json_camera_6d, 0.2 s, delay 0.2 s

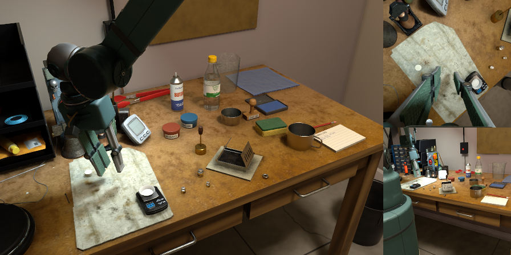R -223 98 929, 18 80 57, 96 -1 -29, 39. Camera 1426, -1 -85 -52
{"arm": {"position": [-0.223, 0.098, 0.929], "rotation": [0.232, -0.597, 0.768, 0.956, -0.007, -0.295], "gripper": 0.039}}

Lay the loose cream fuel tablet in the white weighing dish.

{"arm": {"position": [-0.293, 0.090, 0.968], "rotation": [0.164, -0.519, 0.839, 0.986, 0.061, -0.155], "gripper": 0.039}}
